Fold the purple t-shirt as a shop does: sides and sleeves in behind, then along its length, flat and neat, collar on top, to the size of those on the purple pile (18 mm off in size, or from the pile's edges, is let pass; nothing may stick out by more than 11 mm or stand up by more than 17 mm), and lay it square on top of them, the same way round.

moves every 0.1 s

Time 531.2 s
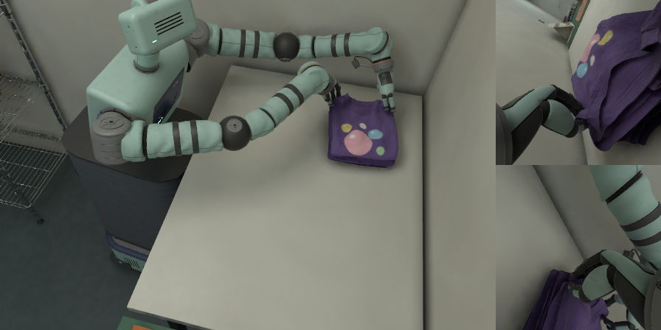C551 R570735502536592488540496591008t514532602i517550604m504555604e491701438 L612733496534594491499510599009t514468602i518450604m504444604e531710542

R499498501500498501500t500504500i500496500m500497500e499493509 L497499502501503499500t500496499i500505499m500504499
Rt500504499i500496499m500496499e500495508 L497499502501503499500t500496499m500504500
R498498501500499500500t500505499i500496499 L497499502501503500500
R499498502500499500500i500496499m500496500 L497498503501502500500t500496499i499504499m500503500
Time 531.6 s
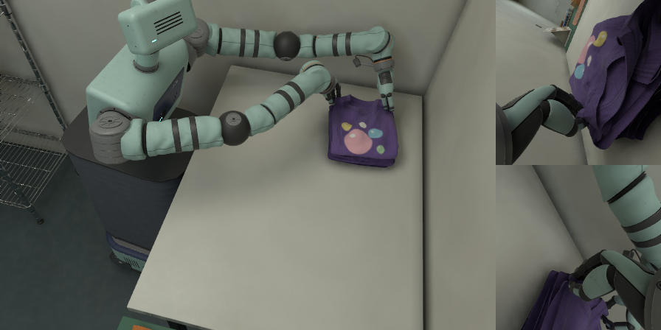C551 R571735503536593489538496592003t514534602i517548604m504552604e491699440 L612734497534594490504509600003t514466602i518452604m504448604e532709541

R499498502 L497498504t500496499
R498498501t500505498i500496499m500497500 L497498503501500500500t500496499i499505499
Rt500506498i500495499m500497499 Lt500495499m500502500
Rm500497499
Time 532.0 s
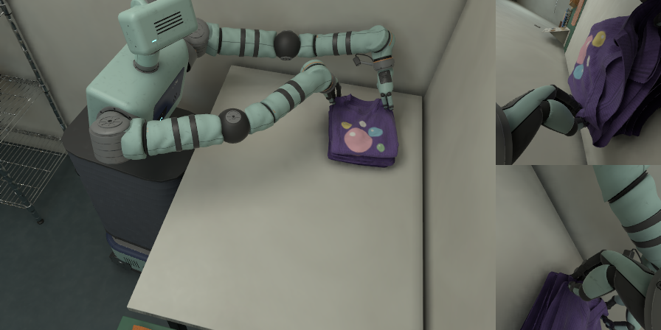C551 R571735504536593489538496592002t513534602i518547604m503550604e490699442 L612734498534594491504508600002t513466602i517452604m504450604e532708541

Rt500507498 Lt501494498i500506498
Ri499495498m500497499 Li500507498m500502500
Rm500496499
Rt501508497
Lt500493498m500502499
Li500507498
Ri500494498
Li500508497
Lt501492497
R496498499 Lm500502500
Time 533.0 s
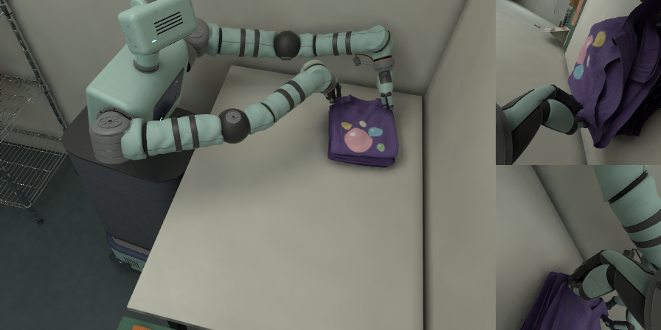C551 R571735504536593489538496592001t513534603i518546604m503549605e490699442 L612734498534594491504508600000t514465603i518452605m504452604e532708541

hold
hold
Li499508497m500502499
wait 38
L498498500501500499500
R498498500501499499500 L498498501502500499500
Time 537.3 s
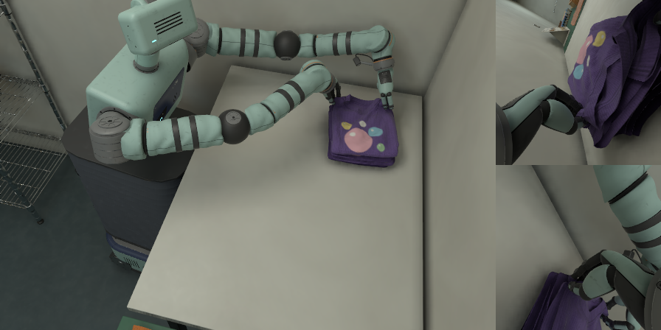C551 R571735504536593489538496592001t513534603i518546604m503549605e490699441 L612734498534594492505507600000t514465603i518452605m504453604e532708541

R498498501502499498500e500499499 L498498502503501499500
R497498501502499498500e501498497 L498498502504501499500
R497498501502499499500e500500498 L497497502504501499500
R497499501503499499500e500502498 L498497503504501499500
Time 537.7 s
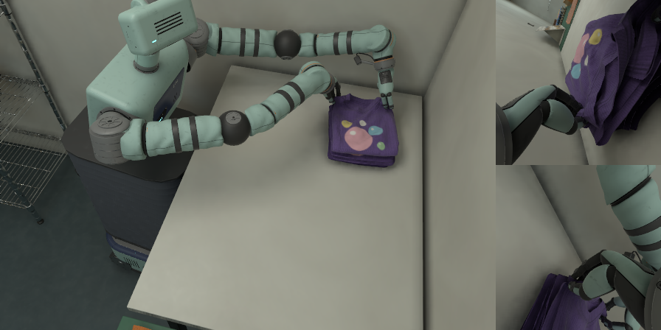C551 R571735505538592492536493593001t513534603i518546604m503549605e491698440 L613734499535594496506502600000t514465603i518452605m504453604e532707540

R497498502503499498500e500502497 L499497503504501499500
R497498502503499498500 L498497502504501499500
R497499501503499498500 L497498503505501500500
R497498502503498498500 L498497503505501500500
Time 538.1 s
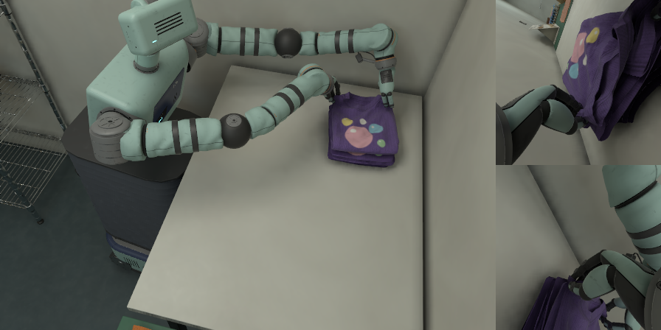C551 R571735506541591497535488593001t513534603i518546604m503549605e491699437 L613733501536593501508496600000t514465603i518452605m504453604e532703538

R497498502503498498500 L498498503504502499500
R497498502503499498500 L497498502504502499500
R497498501502499499500 L497498502504501499500
R498498501502499499500 L497497502504501499500
